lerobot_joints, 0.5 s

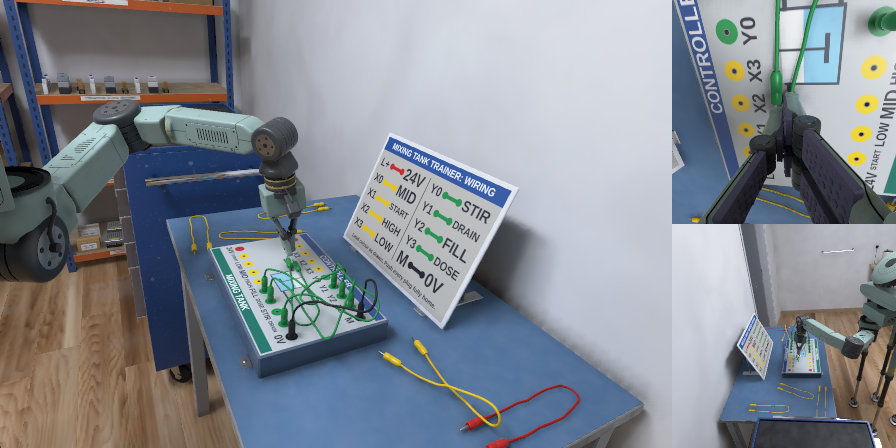R joints -45 106 80 114 80 89 42, 683 -110 109, 16 0 -99, -91 39 -15, 0. Torso joints 581. Base. Camera 135 -739 560, 67 60 -43, 69 -72 6
{"j1.pos": -44.8, "j2.pos": 106.3, "j3.pos": 80.0, "j4.pos": 114.0, "j5.pos": 80.0, "j6.pos": 89.3, "j7.pos": 42.1, "grip.pos": 0, "t1.pos": 581.3, "forward.pos": 0.0, "left.pos": 0.0, "turn_left.pos": 0.0}

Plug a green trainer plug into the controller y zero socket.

{"j1.pos": -44.0, "j2.pos": 104.5, "j3.pos": 80.8, "j4.pos": 103.7, "j5.pos": 73.6, "j6.pos": 95.5, "j7.pos": 56.9, "grip.pos": 21, "t1.pos": 581.3, "forward.pos": -0.2, "left.pos": -0.1, "turn_left.pos": 0.0}
